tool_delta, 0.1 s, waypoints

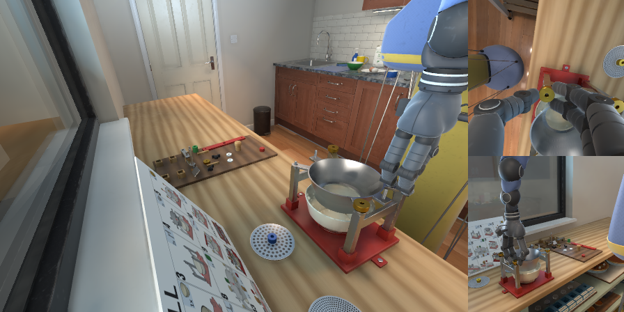R 326 281 366, 0 100 0, -84 0 -54, 18, tips 0 -22 176, 15 19 178, -15 18 177. Base. Camera 455, -3 49 87, 100 6 0

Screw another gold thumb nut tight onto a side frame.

R502501499500500589486t500507498i500496499m500498499 B499500500
